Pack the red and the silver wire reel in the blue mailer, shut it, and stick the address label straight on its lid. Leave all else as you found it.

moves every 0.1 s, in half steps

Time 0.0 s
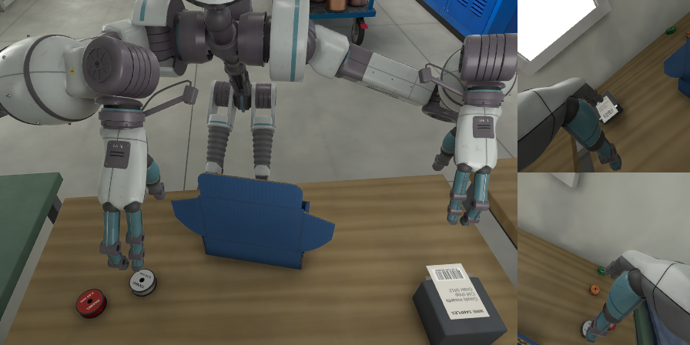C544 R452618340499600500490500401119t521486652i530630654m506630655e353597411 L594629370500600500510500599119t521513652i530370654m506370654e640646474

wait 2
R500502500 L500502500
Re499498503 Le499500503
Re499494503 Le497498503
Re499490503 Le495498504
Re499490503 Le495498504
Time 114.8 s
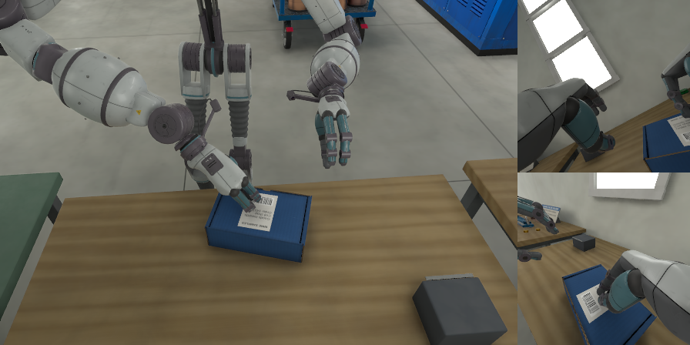C544 R494658389544589513547489412000t520549652i530564655m506564654e358574445 L542637401500566425494575566060t521482653i530402655m505402655e576638567

R501524502e503516503
R500518500e503510501
R500496504e496498501
R501480515i500498499e492494501
R508480538e486508508
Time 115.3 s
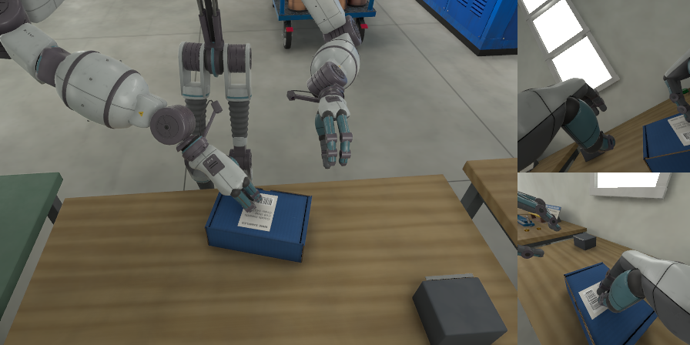C544 R495659391544589513547489412000t520549653i530564655m506564654e357575446 L542637401500566425494575566060t521482653i530402655m505402655e576638567

R511492558e484526515
R508510544e490532514
R504522518e501524508
R502524499e506514504
R502520499e505510502
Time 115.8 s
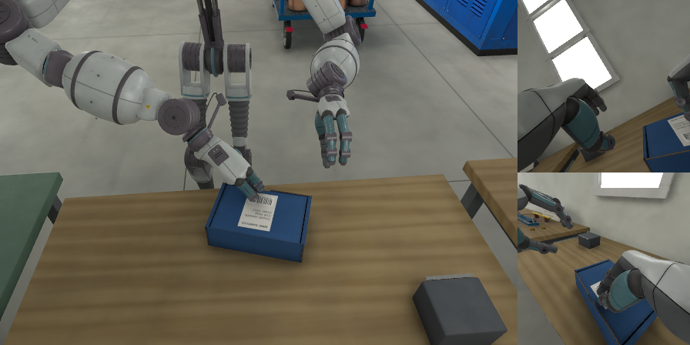C544 R496660399544589513547489412000t520549653i530564654m506564654e356581448 L542637401500566425494575566060t521482653i530402655m505402655e576638567

Rt502502500
hold
hold
Ri499498499
Rt501502499
R498502501
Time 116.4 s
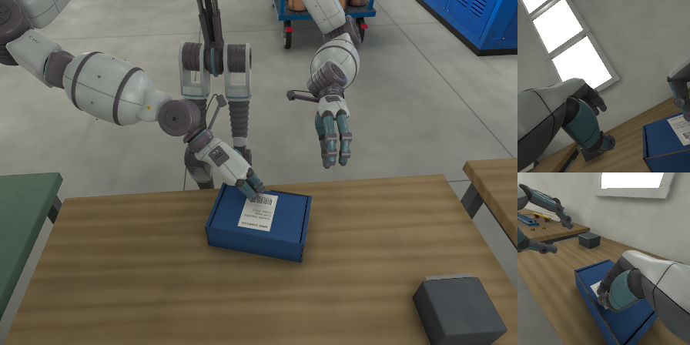C544 R497661399544589513547489412000t521549653i530564654m506562653e356581448 L542637401500566425494575566060t521482653i530402655m505402655e576638567

R496492501
R491474505
R484454508i500498500
R468440518t501496501i500504501m500506501e462456506
R455434528t500486501i501516502m499516501e447448512
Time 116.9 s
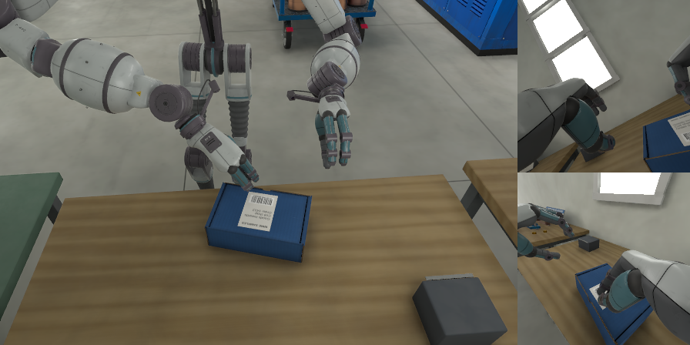C544 R492651402544589513547489412000t521548653i530566655m506567654e350576449 L542637401500566425494575566060t521482653i530402655m505402655e576638567

R441428535t501479501i500520501m500522501e433446521
R433430538i500519499m500518500e427446527
R437436537e432446530
R445446531e444450527
R462462523i500502500e460462519
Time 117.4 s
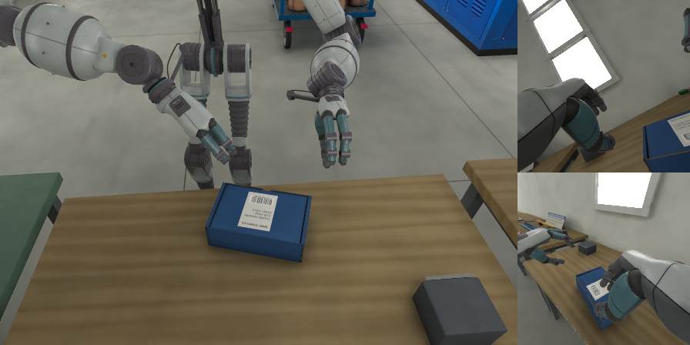C544 R476634410545589512546489412039t521528654i530587654m506588655e333563456 L542637401500566425494575565060t521482653i530402655m505402655e576638567

R476478515m500501500e474476512
R490490508e489486504
hold
R500500500
hold
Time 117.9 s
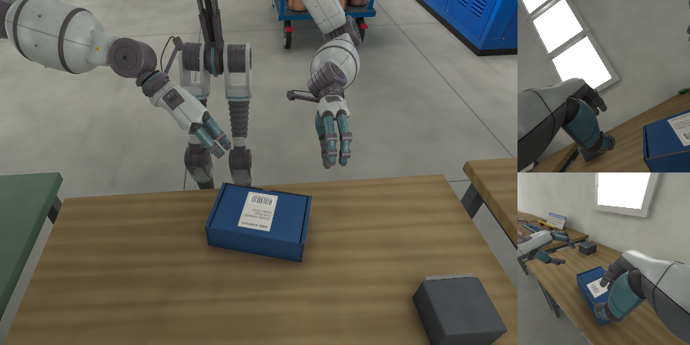C544 R474632412544589513547489412040t521528654i530588655m506588655e330560458 L542637401500566425494575566060t521482653i530402655m505402655e576638567

hold
hold
hold
hold
hold
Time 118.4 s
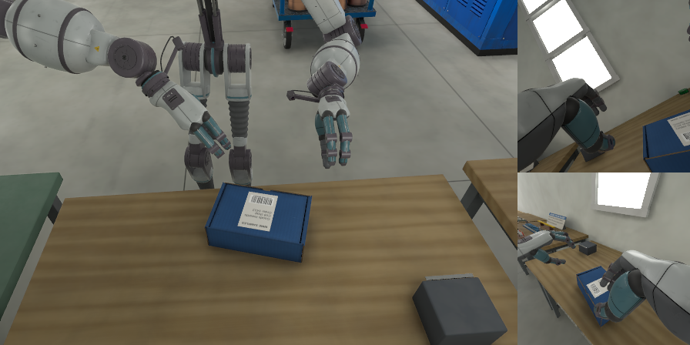C544 R474632412544589513547490412040t521528654i530588655m506588655e330560458 L542637401500566425494575566060t521482653i530402655m505402655e576638567

done
